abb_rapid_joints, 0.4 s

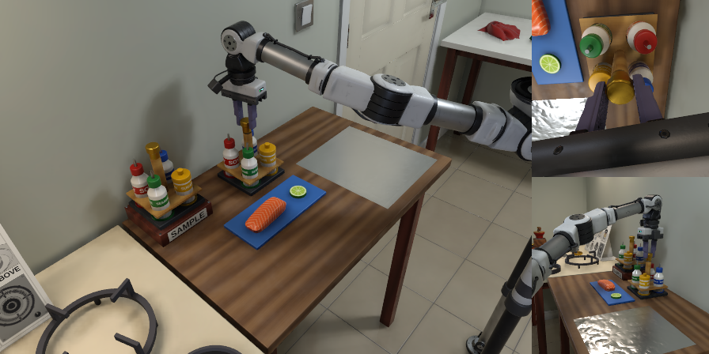R joints -46 108 90 40 -101 -103 91, 849 283 180, 0 1 -100, 100 6 0, 30. Torso joints 585. Base. Camera 207 989 735, 50 -61 -62, -79 -61 -5
MoveAbsJ [-45.9,107.5,90.0,40.4,-101.3,-103.3,91.0], vmax, fine, tool0;
g_MoveTo 30.5;
Set_torso [585.1];
Set_base [0.0,0.0,0.0];

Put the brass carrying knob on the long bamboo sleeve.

MoveAbsJ [-45.6,106.7,88.0,39.7,-99.3,-104.4,142.3], vmax, fine, tool0;
g_MoveTo 21.8;
Set_base [0.0,0.3,0.0];
